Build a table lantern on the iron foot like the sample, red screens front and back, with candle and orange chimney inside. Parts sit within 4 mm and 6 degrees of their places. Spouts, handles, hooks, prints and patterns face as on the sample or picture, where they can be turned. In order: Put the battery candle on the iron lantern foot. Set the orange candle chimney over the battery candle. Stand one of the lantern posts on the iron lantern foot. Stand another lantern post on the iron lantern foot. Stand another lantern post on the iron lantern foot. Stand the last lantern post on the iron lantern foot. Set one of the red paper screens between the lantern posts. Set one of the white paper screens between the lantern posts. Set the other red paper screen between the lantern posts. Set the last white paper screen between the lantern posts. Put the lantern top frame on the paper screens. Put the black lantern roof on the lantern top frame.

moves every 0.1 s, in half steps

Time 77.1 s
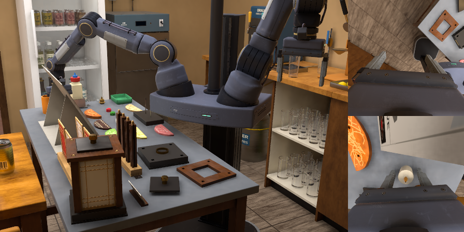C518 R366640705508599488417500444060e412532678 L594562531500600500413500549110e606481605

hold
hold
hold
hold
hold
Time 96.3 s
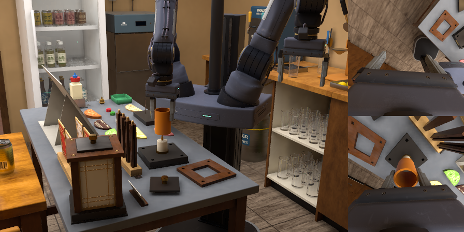C518 R491606576500600500405500532057e495486625 L595562531500600500413500549110e606481605

R497498502
hold
hold
hold
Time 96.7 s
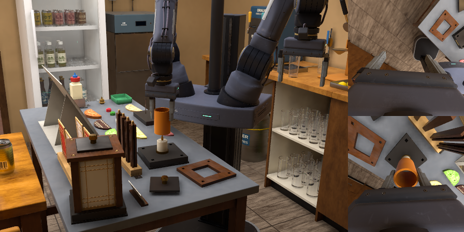C518 R491606576500600500405500532057e495486625 L595562531500600500413500549110e606481605

R500522504
R499544506
R498556504
R499558503
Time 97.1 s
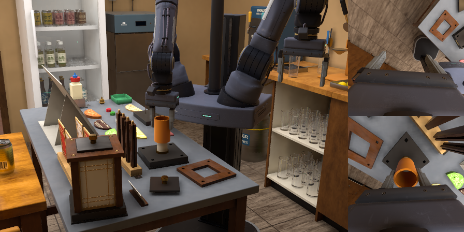C518 R491615576500600501405500532057e496489619 L595562531500600500413500549110e606481605

R499552503
R499544503
R499532503
R499522503
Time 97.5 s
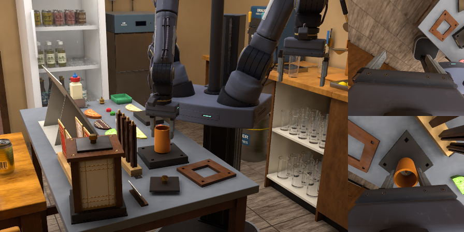C518 R491624576500600500405500532057e496494611 L595562531500600500413500549110e606481605

R499516503499500498500
hold
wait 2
R499500503500500500523
hold
